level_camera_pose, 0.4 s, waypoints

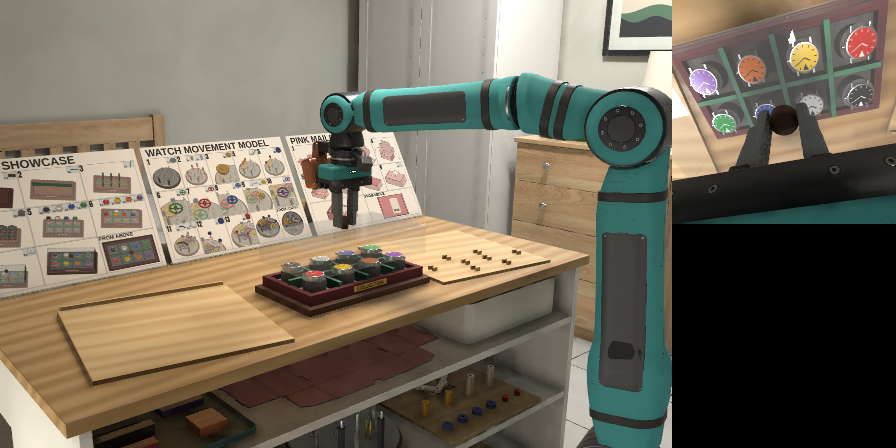R 21 334 1414, 0 100 1, -77 0 -64, 27. Base. Camera 485, 0 23 97, 100 -1 0
R505583604500600501423500436027 B500500500

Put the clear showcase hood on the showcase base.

R505589603500600501423501436000
